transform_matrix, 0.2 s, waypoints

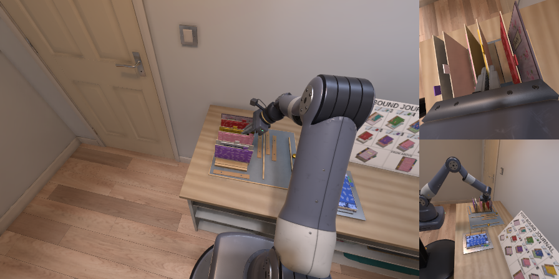R 589 136 123, 1 57 -82, 100 2 2, 5. Base. Camera 16 171 731, 62 14 -77, 22 -97 0
matrix: -0.031 0.999 0.006 0.589 0.822 0.023 0.569 0.136 0.568 0.023 -0.823 0.123; gripper: 0.005
base: 0.000 0.000 0.000

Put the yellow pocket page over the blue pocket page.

matrix: -0.027 1.000 0.001 0.590 0.823 0.022 0.568 0.136 0.568 0.016 -0.823 0.131; gripper: 0.000
